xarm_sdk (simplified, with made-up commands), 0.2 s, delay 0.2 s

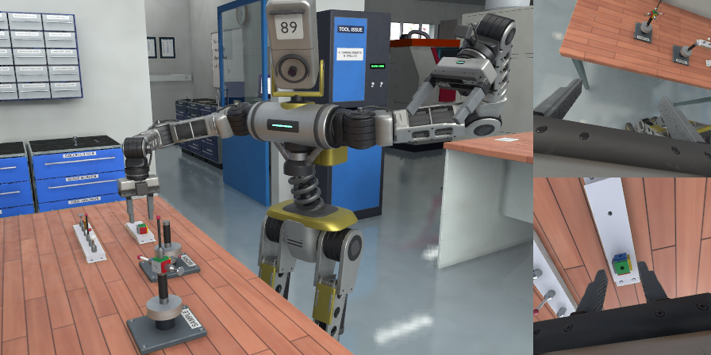R 412 -298 62, 0 0 -100, -94 34 0, 45. L 239 491 400, 61 -29 -74, -37 -93 6, 110. Base. Camera 1138 839 486, -73 -64 -23, -66 75 -1
right.set_servo_cartesian([412.2, -297.7, 62.4, 179.8, 0.2, -109.9])
right.set_gripper_position(346)
left.set_servo_cartesian([238.9, 491.3, 399.9, 175.1, -42.1, -18.2])
left.set_gripper_position(850)
base.move(0.0, 0.0, 0.0)

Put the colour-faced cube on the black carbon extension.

right.set_servo_cartesian([412.0, -297.4, 55.0, 179.9, 0.2, -109.8])
left.set_servo_cartesian([238.9, 491.2, 400.0, 175.1, -42.1, -18.2])
